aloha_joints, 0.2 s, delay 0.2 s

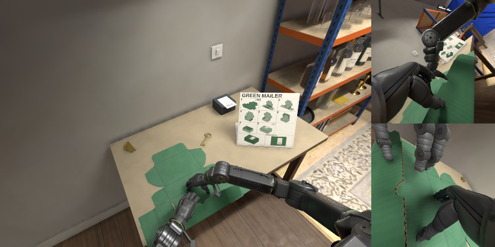R joints 41 22 -53 83 46 -57 -3, 561 -34 793, 2 2 -100, 68 73 3, 81, tips 13 -10 103, 18 89 104, 3 90 105, -11 90 102, -24 88 86. L joints 41 48 -72 110 30 -12 25, 481 31 855, 33 -46 -82, -48 67 -57, 52, tips 12 -8 105, 18 -72 105, 3 -72 105, -10 -73 102, -24 -74 92. Torso joints 713. Base. Camera 145 184 1672, 67 -30 -68, -47 -88 -8
[0.707, 0.836, -1.254, 1.924, 0.517, -0.203, 0.438, 0.64, 0.012, -0.008, 0.105, 0.018, -0.072, 0.105, 0.003, -0.072, 0.105, -0.010, -0.073, 0.102, -0.024, -0.074, 0.092, 0.721, 0.387, -0.926, 1.456, 0.808, -0.987, -0.059, 1.00, 0.013, -0.010, 0.103, 0.018, 0.089, 0.104, 0.003, 0.090, 0.105, -0.011, 0.090, 0.102, -0.024, 0.088, 0.086, 0.713, 0.000, 0.000, 0.000]

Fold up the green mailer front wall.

[0.870, 0.782, -1.418, 1.795, 0.631, -0.208, 0.411, 0.60, 0.008, -0.011, 0.105, 0.018, -0.075, 0.105, 0.003, -0.074, 0.105, -0.010, -0.075, 0.102, -0.023, -0.074, 0.092, 0.728, 0.372, -0.935, 1.411, 0.825, -0.991, -0.081, 1.00, 0.014, -0.007, 0.104, 0.018, 0.089, 0.104, 0.006, 0.093, 0.105, -0.011, 0.090, 0.102, -0.024, 0.088, 0.086, 0.712, 0.000, 0.000, 0.000]
